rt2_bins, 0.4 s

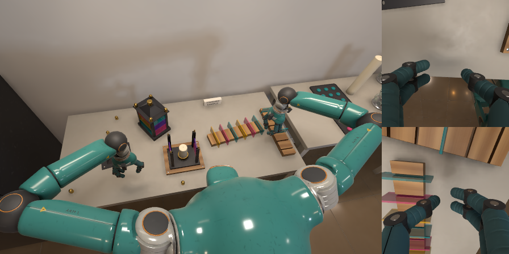R 397 -382 110, -1 0 -100, -98 -20 1, 15, tips 0 -17 145, 12 16 146, -12 15 146. L 340 312 123, 0 1 -100, -9 -100 -1, 46, tips 0 32 145, 12 -31 147, -12 -31 147. Base. Camera -83 189 953, 57 -19 -80, -27 -96 3

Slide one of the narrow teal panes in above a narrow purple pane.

0 135 62 114 129 126 85 225 128 128 128 128 128 128 128 128 128 128 128 128 128 128 128 162 128 128 128 128 128 128 128 128 128 128 128 128
